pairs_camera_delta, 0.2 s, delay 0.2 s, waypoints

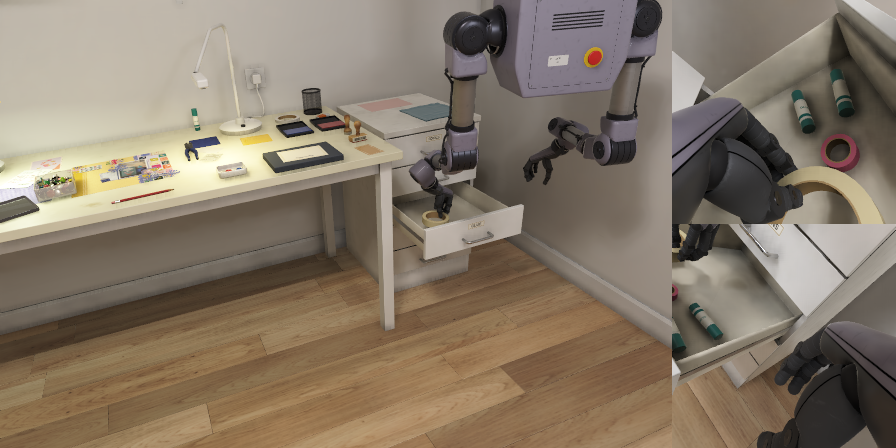R 763 -169 1898, 6 89 46, -71 -28 65, 46, tips 15 16 124, 23 77 125, 5 77 125, -14 78 122, -34 78 109. L 413 -40 1924, 7 89 45, -80 32 -50, 6, tips 15 -34 125, 21 -55 126, 5 -54 125, -11 -49 121, -29 -49 109. Base. Camera 1302, -7 -89 -46

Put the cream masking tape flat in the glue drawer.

R: position x=+1 y=+0 z=+1 rotation rx=-0.1 ry=+0.0 rz=+0.1 grip=+1 thumb thumb_x=+0 thumb_y=+0 thumb_z=+0 index index_x=+0 index_y=+0 index_z=+0 middle middle_x=+0 middle_y=+0 middle_z=+0 ring ring_x=+0 ring_y=+0 ring_z=+0 little little_x=+0 little_y=+0 little_z=+0 | L: position x=+2 y=+25 z=+15 rotation rx=+0.4 ry=-1.4 rz=-0.2 grip=-6 thumb thumb_x=+3 thumb_y=-32 thumb_z=-15 index index_x=-2 index_y=+22 index_z=-10 middle middle_x=+0 middle_y=+6 middle_z=-3 ring ring_x=+0 ring_y=+5 ring_z=-2 little little_x=+0 little_y=+0 little_z=+0 | base forward=+0 left=+0 turn_left=+0.0
